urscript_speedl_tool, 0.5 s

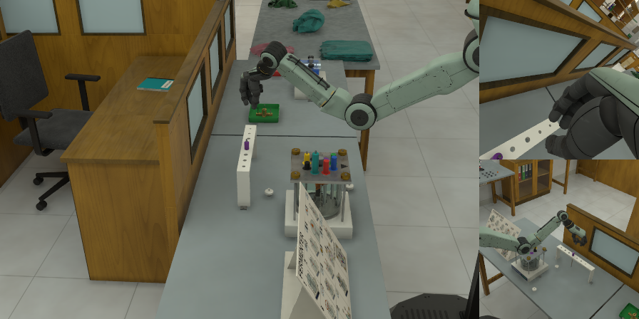R 19 833 1913, -2 100 8, -44 -8 90, 20, tips 19 37 148, 31 75 150, 8 76 150, -13 48 79. Base. Camera 1151, -1 49 87, 100 3 0

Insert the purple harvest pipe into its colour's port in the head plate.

speedl(in_tool([0.053, -0.046, 0.051, 0.00, 0.07, -0.72]), a=5)
rq_move(212)
set_thumb([0.000, 0.000, 0.000])
set_index([0.000, 0.000, 0.000])
set_middle([0.000, 0.000, 0.000])
set_ring([0.000, 0.000, 0.000])
set_base([0.000, 0.000, 0.000])
